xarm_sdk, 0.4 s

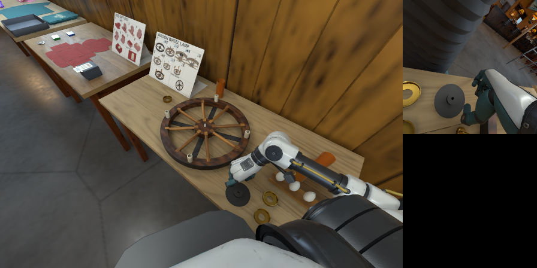R 248 -252 885, 0 0 -100, -1 100 0, 29, tips 15 16 107, 16 78 108, 6 44 75, -10 40 66, -21 39 60. Base. Camera 64 -32 1503, 59 -21 -78, -34 -94 0
arm.set_servo_cartesian([248.4, -251.7, 884.9, 179.9, 0.1, -179.6])
arm.set_gripper_position(260)
arm.move_thumb(15.4, 16.4, 106.7)
arm.move_index(15.9, 77.8, 107.5)
arm.move_middle(6.1, 43.7, 74.6)
arm.move_ring(-9.7, 40.1, 66.3)
arm.move_little(-20.8, 38.7, 59.6)
base.move(0.0, 0.0, 0.0)

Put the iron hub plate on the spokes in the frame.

arm.set_servo_cartesian([232.6, -253.7, 849.0, 179.9, 0.3, -178.0])
arm.set_gripper_position(259)
arm.move_thumb(15.7, 16.2, 106.7)
arm.move_index(15.5, 77.8, 107.4)
arm.move_middle(6.1, 43.8, 74.6)
arm.move_ring(-9.8, 39.8, 65.9)
arm.move_little(-21.0, 38.7, 59.6)
